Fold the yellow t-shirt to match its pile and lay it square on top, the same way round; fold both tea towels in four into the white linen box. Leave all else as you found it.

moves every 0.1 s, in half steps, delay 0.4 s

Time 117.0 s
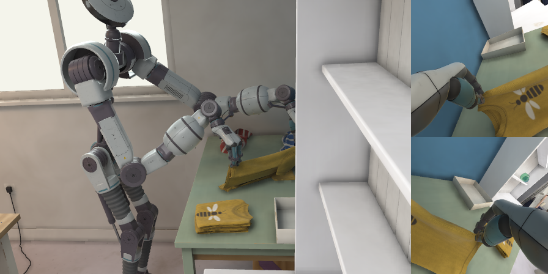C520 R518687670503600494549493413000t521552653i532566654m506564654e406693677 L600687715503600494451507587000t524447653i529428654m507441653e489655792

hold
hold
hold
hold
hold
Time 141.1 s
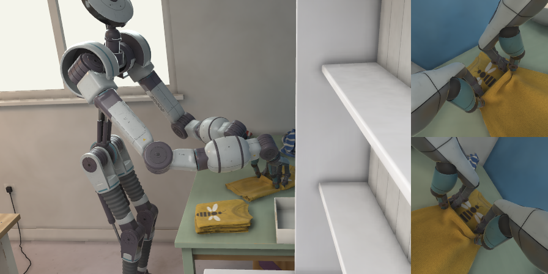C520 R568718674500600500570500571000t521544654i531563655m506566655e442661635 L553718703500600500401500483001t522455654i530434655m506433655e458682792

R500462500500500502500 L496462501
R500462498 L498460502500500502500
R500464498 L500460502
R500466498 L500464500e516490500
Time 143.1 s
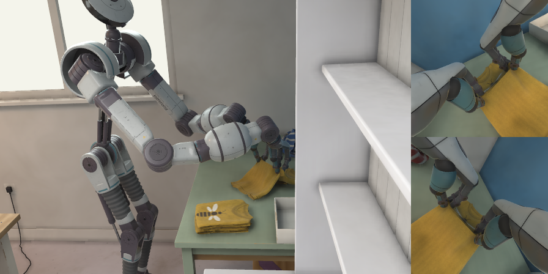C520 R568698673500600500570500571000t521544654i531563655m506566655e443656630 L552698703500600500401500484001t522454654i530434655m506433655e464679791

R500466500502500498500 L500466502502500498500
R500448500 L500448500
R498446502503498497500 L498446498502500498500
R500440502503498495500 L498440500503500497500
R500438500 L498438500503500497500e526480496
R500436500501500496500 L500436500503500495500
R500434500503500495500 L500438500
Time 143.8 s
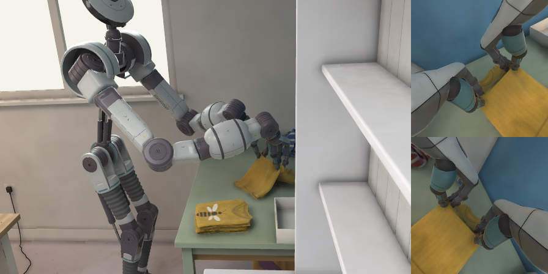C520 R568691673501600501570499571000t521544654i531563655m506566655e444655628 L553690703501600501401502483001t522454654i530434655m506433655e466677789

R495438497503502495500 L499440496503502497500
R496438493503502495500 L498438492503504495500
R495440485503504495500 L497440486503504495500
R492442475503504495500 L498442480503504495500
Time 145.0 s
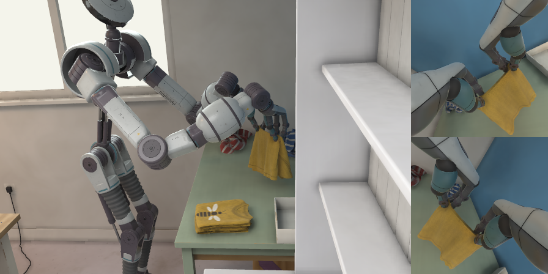C520 R565654663513599506573487567000t521544654i531563655m506566655e439648616 L551655693513599506401514490000t522454654i530433655m506433655e481664778

R460494450502514498500 L479494453499514496500
R458494452500512498500 L480494455500512498500e502494481
R460496452500512498500 L480496455500512498500e504494483
R462496451502512498500 L480494455500512498500
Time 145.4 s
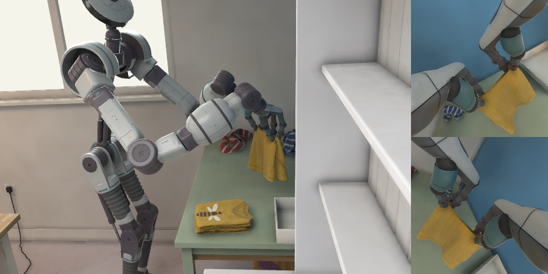C520 R558652652516599506579484559000t521545654i531563655m506566655e430650609 L547652683516598506401516501000t522454654i530433655m506433655e481663773

R462500449502512498500 L478500456500512498500
R464498449500512498500 L479496453500514498500
R465498446500512498500 L479498451500514498500
R467500446502512498500 L480498449502514498500
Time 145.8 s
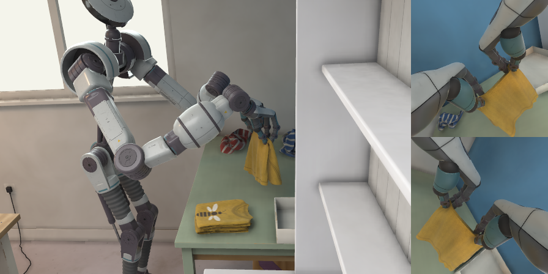C520 R550650641519598504584482551000t520545654i531563655m506566655e419651602 L543650673519598504402518510000t522454654i530433655m506433655e481662768

R471500443502512498500 L482500447502512498500
R479500441500512498500 L483498444500510498500e500490471
R486500438 L487500441500506498500e499488467
R490500437 L491500441500504498500e501482461
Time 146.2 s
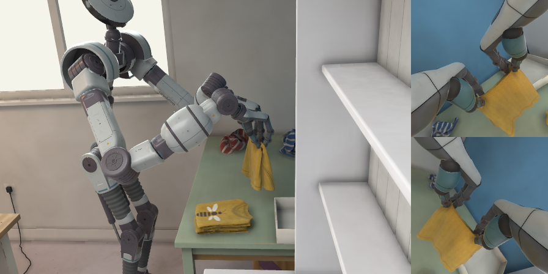C520 R542650630521598503588480543000t520545654i531563655m506566655e408651597 L539650663520598503404520519000t522454653i530433655m506434655e481661763

R496504435500500500500 L494502438500502498500e517468467
R498506439 L500504438e535452476
R503502442 L503502442e538446479
R505502450500500498500 L503502450498500498500e532450480
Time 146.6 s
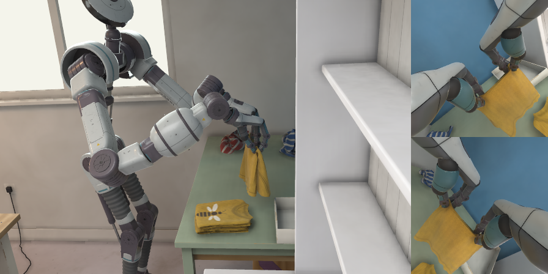C520 R538650618523597501590478538000t520545654i531563655m506566655e401649593 L536650651522597502405521525000t522454653i530433655m506434655e481658755

R505500460 L503500460e528454486
R503502469 L504502470e525458492
R502500483 L502500483e518474496
hold
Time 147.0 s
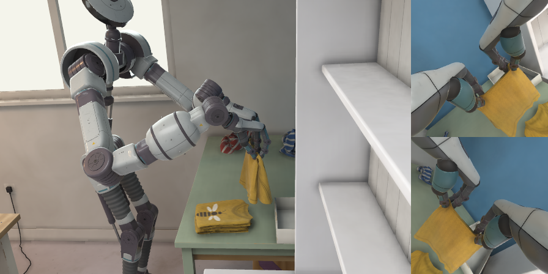C520 R538650605523597502590478538000t520545654i531563655m506566655e400647590 L535651639523597502406522525000t522454653i530433655m506434655e488648750

hold
hold
hold
hold
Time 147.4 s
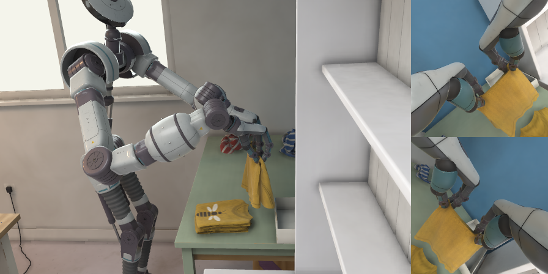C520 R539651600524597502590477538000t520545654i531563655m506566655e400647590 L536651633524597502406523525000t522454653i530433655m506434655e491643748

hold
L498500502
hold
hold
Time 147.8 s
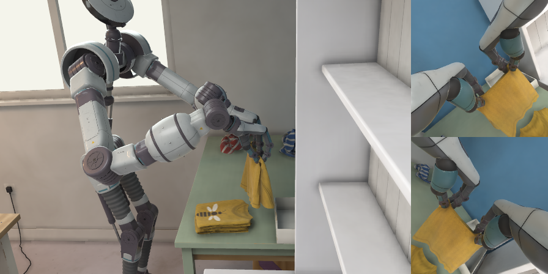C520 R539651600524597502590477538000t520545654i531563655m506566655e400647590 L536651633524597501406523525000t522454653i530433655m506434655e491643748

L500500500
R500502498
hold
hold
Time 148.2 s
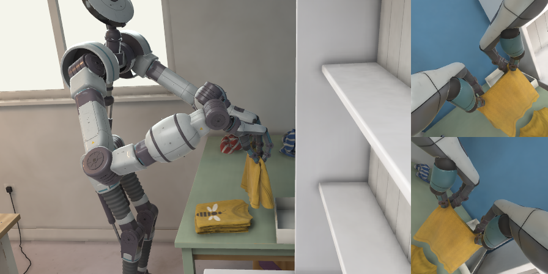C520 R539651600524597502590477538000t520545654i531563655m506566655e400647590 L536651633524597501406523525000t522454653i530433655m506434655e491643749

hold
hold
hold
hold
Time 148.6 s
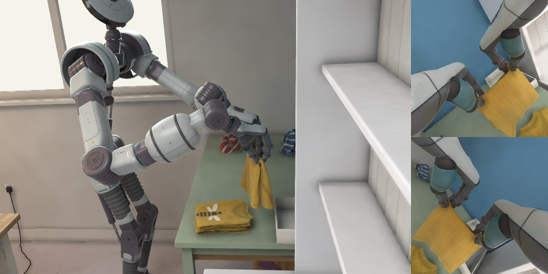C520 R539651600524597502590477537000t520545654i531563655m506566655e399647590 L536651633524597501406523525000t522454653i530433655m506434655e491643749

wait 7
R494510499500500498500 L494510499e503496503
R487522499 L489522498502500498500e506494509
R479532499501502496500 L483532498501500496500e508492510
R475534497 L479534497501500496500e504500507
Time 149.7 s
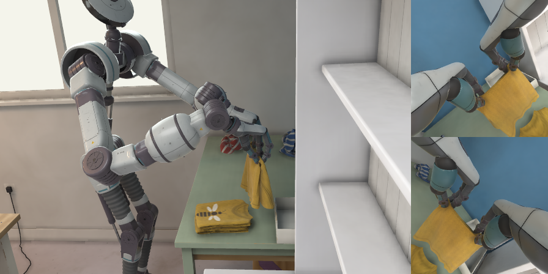C520 R539651600524597502590477537000t520545654i531563655m506566655e399647590 L536651633524597501406523525000t522454653i530433655m506434655e491643749

R471536498501500496500 L473532498501500496500e495512503
R469532499501500494500 L469532497501500496500e488518501
R465530498501500494500 L467530497501500496500
R461526499 L462526496501500496500
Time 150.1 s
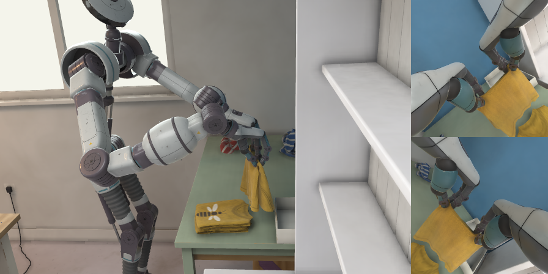C520 R536656599526597502590475537000t520545654i531563655m506566655e393649590 L533656633526597502406525525000t522454653i530433655m506434655e492642750

R458526497499500496500 L458526497501500496500
R460524497501500494500 L458524497501500496500e500502500
R460526497 L458524497501500496500e511486502
R463526498501500496500 L463524498501500496500e506492501
